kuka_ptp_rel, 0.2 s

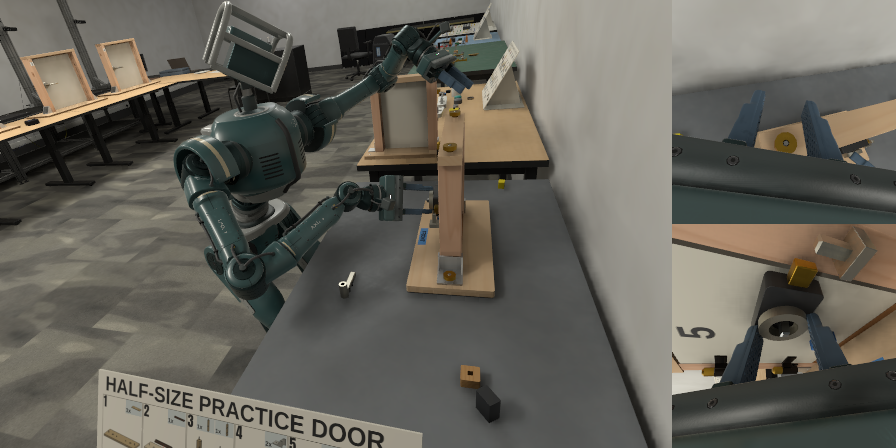R joints 54 25 -66 112 17 -44 107, 516 76 915, 67 69 -26, 16 -48 -86, 47. L joints 125 68 -91 111 80 -71 40, 524 305 1144, 82 -8 -57, -10 -100 1, 39. Torso joints 278. Base. Camera 917 -767 1378, -57 67 -48, 80 58 -14

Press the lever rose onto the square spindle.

R: PTP_REL {A1 0.42, A2 -0.65, A3 -0.11, A4 -1.74, A5 0.50, A6 0.90, A7 -0.49}
R: GRIP(36.7)
L: PTP_REL {A1 -0.09, A2 0.00, A3 -0.05, A4 -0.12, A5 0.00, A6 0.11, A7 -0.09}
